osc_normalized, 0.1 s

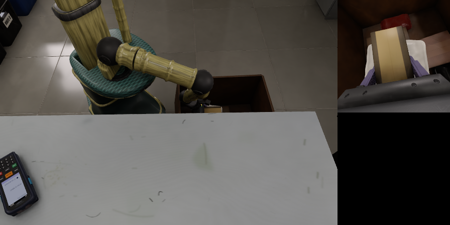R 351 329 211, 41 41 -81, 70 -71 0, 75. Camera 765 -298 1395, -42 34 -84, 69 72 -6

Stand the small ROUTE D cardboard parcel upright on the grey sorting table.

[-0.002, 0.003, 0.016, 0.000, 0.000, 0.000, -0.19]
